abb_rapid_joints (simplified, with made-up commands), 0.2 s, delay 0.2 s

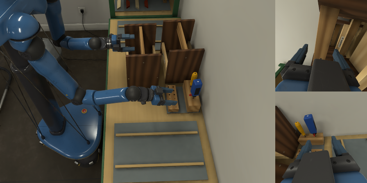R joints 11 18 96 25 -49 -25, 729 -272 203, 92 14 -35, 15 -99 0, 70. L joints -31 -13 129 -55 -40 -42, 523 88 258, 100 1 0, 0 0 -100, 88. Torso joints 715. Base. Camera 526 -1026 1278, 1 59 -80, 100 -2 0
T_ROB_R: MoveAbsJ [11.3,17.9,96.3,25.3,-49.0,-24.8], v10, fine, tool0;
T_ROB_R: g_MoveTo 70.1;
T_ROB_L: MoveAbsJ [-30.7,-13.3,128.5,-55.0,-39.6,-42.2], v10, fine, tool0;
T_ROB_L: g_MoveTo 87.8;
Set_torso [714.9];
Set_base [0.0,0.0,0.0];

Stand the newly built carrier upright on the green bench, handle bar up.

T_ROB_R: MoveAbsJ [11.3,17.9,96.3,25.3,-48.9,-24.8], v10, fine, tool0;
T_ROB_L: MoveAbsJ [-31.8,-14.6,129.6,-56.3,-40.2,-41.0], v50, fine, tool0;
Set_base [0.0,-0.1,0.0];
